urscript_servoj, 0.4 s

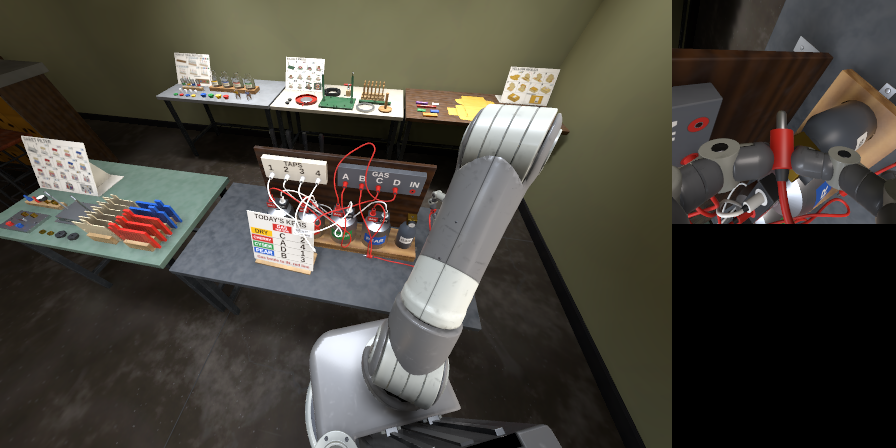R joints 35 34 -20 113 71 52 39, 552 -371 1051, 66 7 -75, -74 -12 -67, 11, tips 0 -19 158, 30 96 176, 0 15 159, -30 94 176. Torso joints 865. Base. Camera 15 141 1729, 62 -12 -77, -19 -98 0
servoj([0.6132, 0.5913, -0.3474, 1.9680, 1.2312, 0.9049, 0.6730])
rq_move(237)
set_thumb([0.000, -0.019, 0.158])
set_index([0.030, 0.096, 0.176])
set_middle([0.000, 0.015, 0.159])
set_ring([-0.030, 0.094, 0.176])
set_torso([0.865])
set_base([0.000, 0.000, 0.0000])

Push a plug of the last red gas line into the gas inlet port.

servoj([0.5441, 0.5054, -0.3049, 2.0573, 1.3841, 0.7120, 0.2740])
rq_move(255)
set_thumb([0.000, -0.005, 0.149])
set_index([0.030, 0.095, 0.176])
set_middle([0.000, -0.008, 0.146])
set_ring([-0.030, 0.095, 0.176])
set_base([0.000, 0.000, 0.0001])
